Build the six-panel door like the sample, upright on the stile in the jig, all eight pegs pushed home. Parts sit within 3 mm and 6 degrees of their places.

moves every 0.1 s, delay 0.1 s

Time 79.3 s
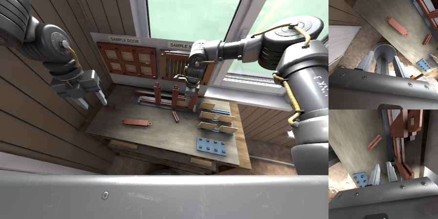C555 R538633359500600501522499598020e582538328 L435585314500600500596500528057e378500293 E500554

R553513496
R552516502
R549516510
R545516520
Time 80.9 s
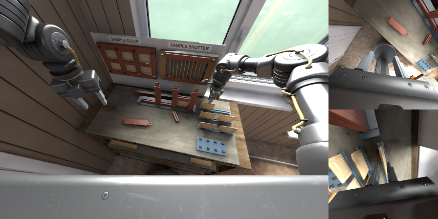C555 R580655373500600500522500597020e600554323 L435585314500600500596500528057e378500293 E500554

R500517500
R500510500
hold
hold
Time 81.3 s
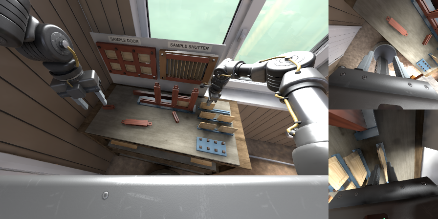C555 R580659373500600500522500597020e599557324 L435585314500600500596500528057e378500293 E500554

R500500499500500500480
R500500500
hold
hold
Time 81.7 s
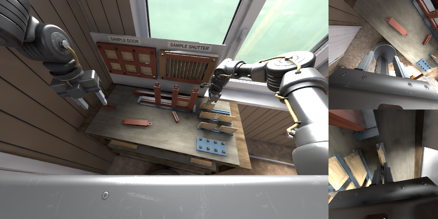C555 R580659373500600500522500597005e599557324 L435585314500600500596500528057e378500293 E500554

hold
hold
R500488500
R498475500
R494462502
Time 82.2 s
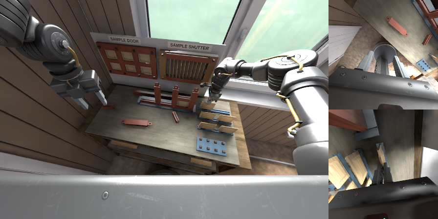C555 R579655373500600500522500597005e600554323 L435585314500600500596500528057e378500293 E500554

R489455504
R484451506500500501500
R479452506
R476452507500499501500
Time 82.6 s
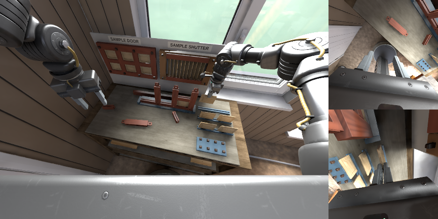C555 R573635375499600501522500597005e598542323 L435585314500600500596500528057e378500293 E500554

R473454507
R471457506500499501500
R468459505
R466460503
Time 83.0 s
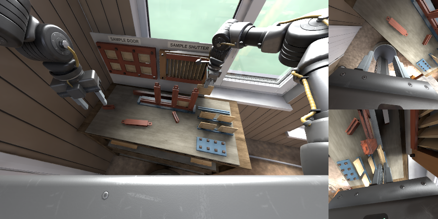C555 R563619378498600501521500598005e592533324 L435585314500600500596500528057e378500293 E500554

R464461502e468474500
R462464499e466473499
R461468496499501499500e465476497
R461475494e466480497
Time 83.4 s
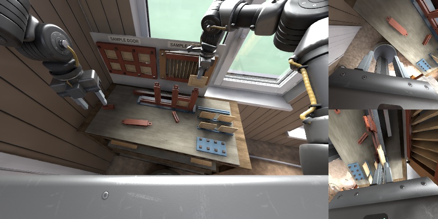C555 R546602378498600500522500598005e576520324 L435585314500600500596500528057e378500293 E500554

R465485493500501498500e470486497
R475500494e481496500
R485509496
R495509499
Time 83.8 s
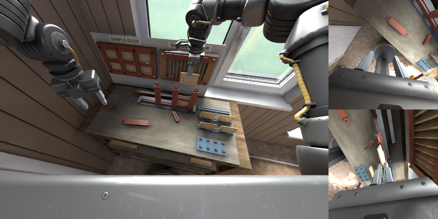C555 R535599376500600500522500597005e568517323 L435585314500600500596500528057e378500293 E500554

hold
hold
hold
hold
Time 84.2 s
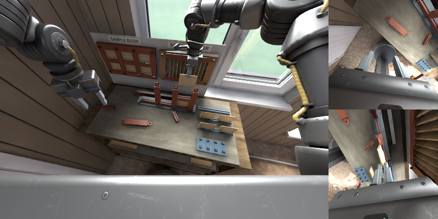C555 R534601376500600500522500597005e567518324 L435585314500600500596500528057e378500293 E500554

hold
R501501499
R501503499
R500509499
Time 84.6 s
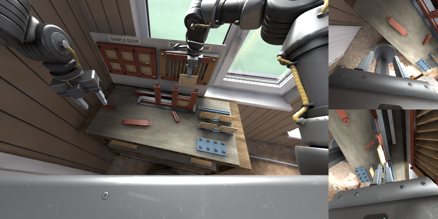C555 R534601376500600500522500597005e567519324 L435585314500600500596500528057e378500293 E500554

R500515500
R500518500
R500518500
R501518500
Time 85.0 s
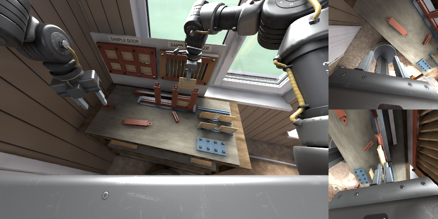C555 R534607376500600500522500597005e568522325 L435585314500600500596500528057e378500293 E500554

R501519500
R500523500
R500526500
R500527500
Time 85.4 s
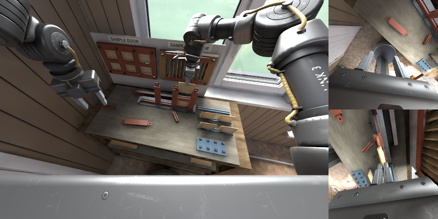C555 R534618376500600500522500597005e569529327 L435585314500600500596500528057e378500293 E500554

R500527500
R500523500
R500517500
R500509499
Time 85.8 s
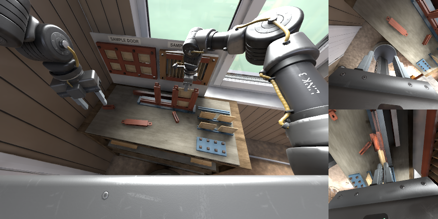C555 R534627376500600500522500597005e568534328 L435585314500600500596500528057e378500293 E500554

hold
hold
hold
R501501500499500500517
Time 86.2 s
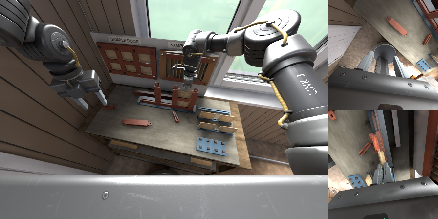C555 R534628376500600500522500597005e569536329 L435585314500600500596500528057e378500293 E500554

hold
hold
R500500500
R500498500
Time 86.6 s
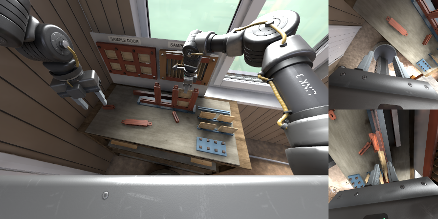C555 R534629376500600500522501597022e568536329 L435585314500600500596500528057e378500293 E500554

R500489499
R501479495
R510480482500500501500
R520487468500500501497
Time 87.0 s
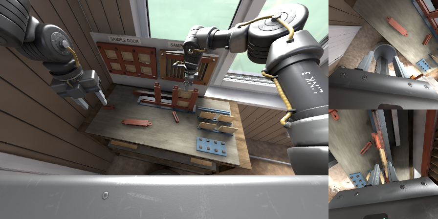C555 R535623374500600500522500597022e569533328 L435585314500600500596500528057e378500293 E500554

R530497461499500502500
R535504462499499503500
R538509465499499503500
R539512468499500502500
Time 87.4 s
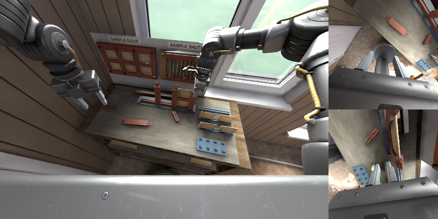C555 R547623359496600500521501598019e590529324 L435585314500600500596500528057e378500293 E500554

R540514471499500503500
R542516474499500503500
R545518477500500503500e544509476
R545519481500500503500
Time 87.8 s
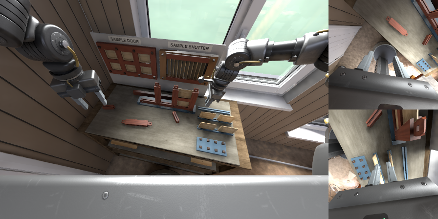C555 R564629347493600499521502598019e611532315 L435585314500600500596500528057e378500293 E500554

R545520486501500503500
R546522490501500502500
R546524496501500502500
R544524502501501502500e527524478
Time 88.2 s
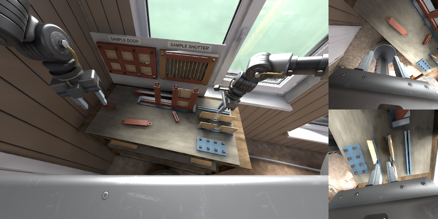C555 R583637341489599500521502598019e627538304 L435585314500600500596500528057e378500293 E500554

R539523507502501501500
R533521510
R522519511501500500500
R512515510
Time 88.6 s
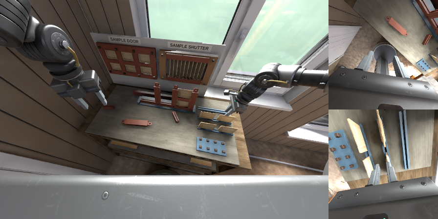C555 R598647344487599502522501598019e635546298 L434585314500600500596500528057e377500293 E500554

R505509506
hold
hold
R500500499
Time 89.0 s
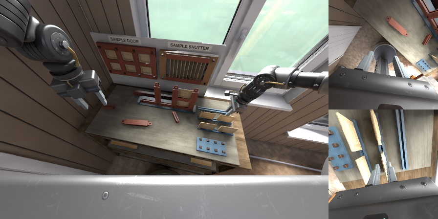C555 R601650346487599503522500598019e635549298 L435585314500600500596500528057e378500293 E500554

R500501500
R500509500
R500517500501501501500
R500520500
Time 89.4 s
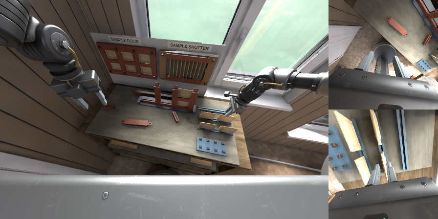C555 R601653346487599503522500598019e634550299 L435585314500600500596500528057e378500293 E500554

R501518500
R500511500
hold
hold
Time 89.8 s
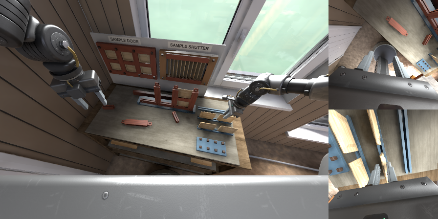C555 R601659346486599503523500597019e634554299 L435585314500600500596500528057e378500293 E500554

R500499500500500500481
hold
hold
hold
hold
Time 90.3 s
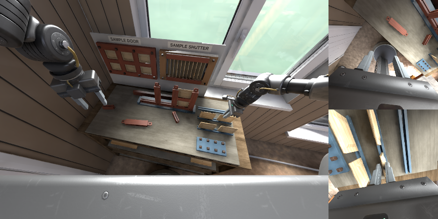C555 R601659346486599503523500597006e634554299 L435585314500600500596500528057e378500293 E500554

hold
hold
R500500500
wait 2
R499489499
R496476497
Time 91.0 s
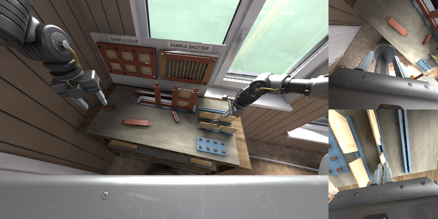C555 R601659346486599503523500597005e634554299 L435585314500600500596500528057e378500293 E500554

R486467491
R474464487
R465463489500501501500
R462463494e491478507
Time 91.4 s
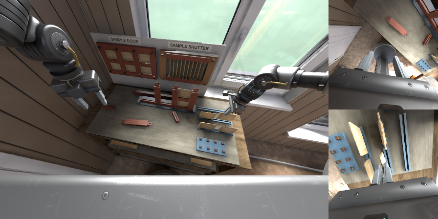C555 R593645343486599504523499597005e635548297 L435585314500600500596500528057e378500293 E500554

R460464500499502501500e485477513
R460464505499502501500e482478515
R460464509e478479517
R462465512500501500500e475480518
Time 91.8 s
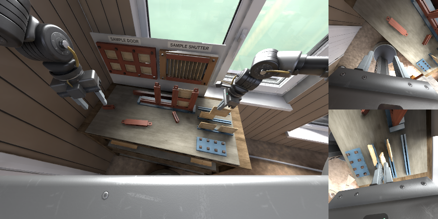C555 R577630343485599504526500597005e630539301 L435585314500600500596500528057e378500293 E500554

R463466517500502500500e471478519
R464467520500502500500
R465467523500502500500
R465467526500502500500
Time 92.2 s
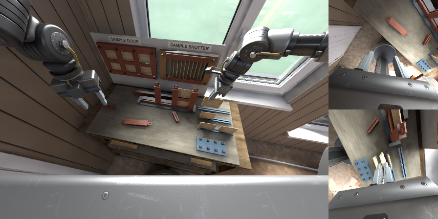C555 R562616351485599504528500596005e619530309 L435585314500600500596500528057e378500293 E500554

R466469528500502499500
R468470529500502499500
R470471531500502499500
R471472533
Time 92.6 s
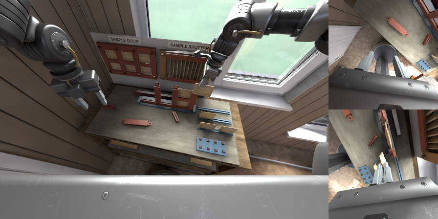C555 R548603363486599504531501595005e603522316 L435585314500600500596500528057e378500293 E500554

R474475532501501499500
R478479529501501500500
R484484523501501500500
R489488517
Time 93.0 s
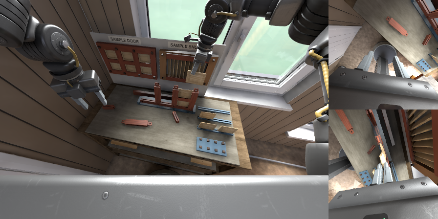C555 R538593376486599505533500595005e584517321 L435585314500600500596500528057e378500293 E500554

R494493509
hold
hold
hold
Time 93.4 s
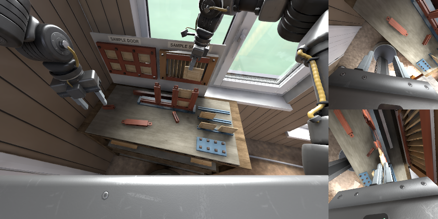C555 R536590379487599505533499594005e577516322 L435585314500600500596500528057e378500293 E500554

hold
B500500501
B500500511
B500500528
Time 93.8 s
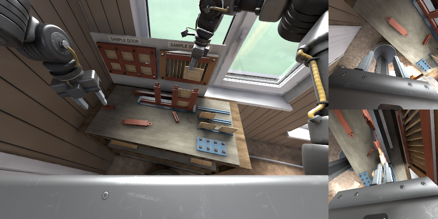C555 R536591379487599505533499594005e577516322 L435585314500600500596500528057e378500293 E500554

R498500500 L498500499 B500500546
R496499500 B500500557
R495499499 B500500557
B500500549
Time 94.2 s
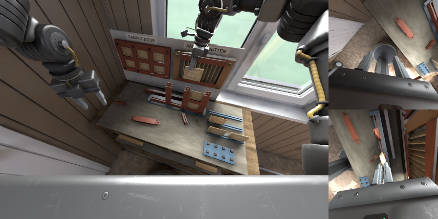C555 R535591379487599505533500594005e579516320 L434585314500600500596500528057e379500295 E500554

B500500533
R505500500 B500500516
R506500500 L504499500
L503500501
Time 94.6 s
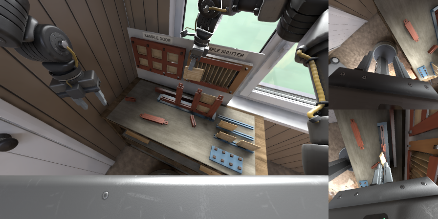C555 R535591379487599505533499594005e576516322 L434585314500600500596500528057e378500293 E500554

hold
hold
hold
hold
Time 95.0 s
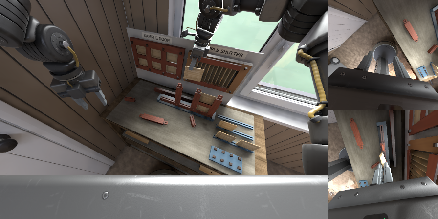C555 R536591379487599505533499594005e577516322 L435585314500600500596500528057e378500293 E500554

hold
hold
R500500500
hold
R499505500500502500500
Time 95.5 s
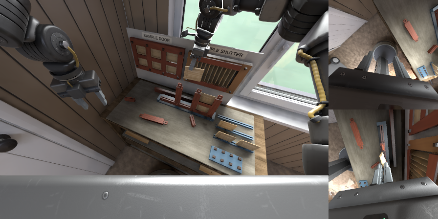C555 R536591379487599505533499594005e577516322 L435585314500600500596500528057e378500293 E500554

R499514500500505500500
R499521500500507500500
R500524500499507500500
R500519500499506500500
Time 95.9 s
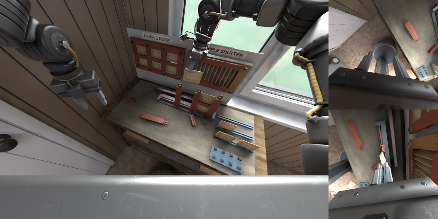C555 R535596379487599506538499592005e578519323 L435585314500600500596500528057e378500293 E500554

R499509500500503500500
R499501500
R500499499
hold
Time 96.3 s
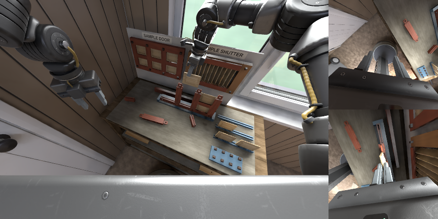C555 R535601380487599506543500590005e578523324 L435585314500600500596500528057e378500293 E500554

R500501500
R500503500
R500507500501500501500
R500513500
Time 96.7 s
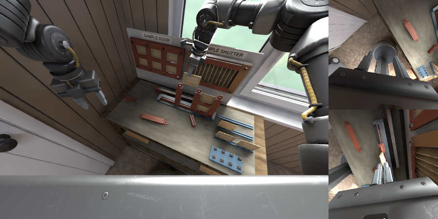C555 R535602379487599506543500590005e579524324 L435585314500600500596500528057e378500293 E500554

R501518499
R501521499
R500520500
R500521500
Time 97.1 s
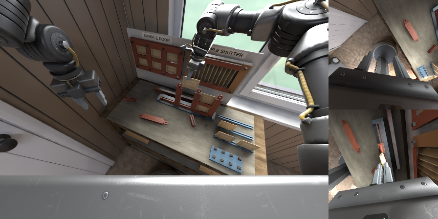C555 R535608379486599507543499590005e580527325 L435585314500600500596500528057e378500293 E500554

R500524500
R500532500
R500538500
R500542500
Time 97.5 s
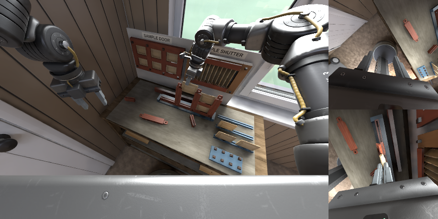C555 R535619380487599507543500590005e581534327 L435585314500600500596500528057e378500293 E500554

R500545500
R500545500
R501542500
R500536500
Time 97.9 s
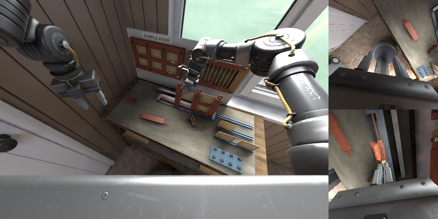C555 R535637380487599507543500590005e580546329 L435585314500600500596500528057e378500293 E500554

R500530500
R500523499
R500516499
hold
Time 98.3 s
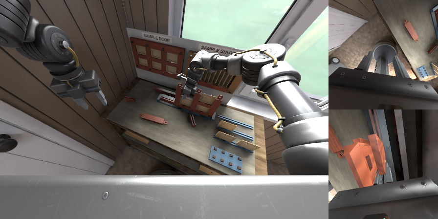C555 R535650379486599507543500590005e578555329 L435585314500600500596500528057e378500293 E500554

hold
R500503500
hold
R500502500
R500501500
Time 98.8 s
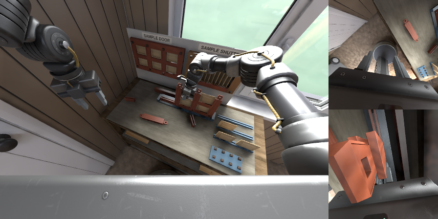C555 R535652380487599507543499590005e578556330 L435585314500600500596500528057e378500293 E500554

R500501500499500500517
hold
R500500500
hold
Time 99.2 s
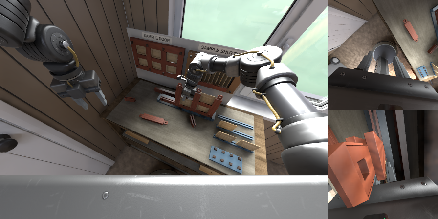C555 R535652379487599506543500590022e577556329 L435585314500600500596500528057e378500293 E500554

R500492499 L504501503500499500497
R499481497500501500500 L510505509500498500500
R498469490500504500500 L517514516500495501500
R496462478499509500500 L522527521501490501500
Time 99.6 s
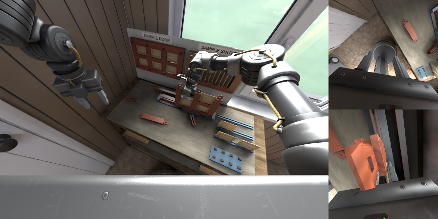C555 R535648379487599506544500590022e578554329 L436586316500600500596500529057e380501295 E500554

R497459469497514501500 L524537524501486501500
R499459465496518501500 L524542524501483501500
R502460466496520500500 L524544524501482501500e533525535
R505463469496520500500 L524544523502483501500
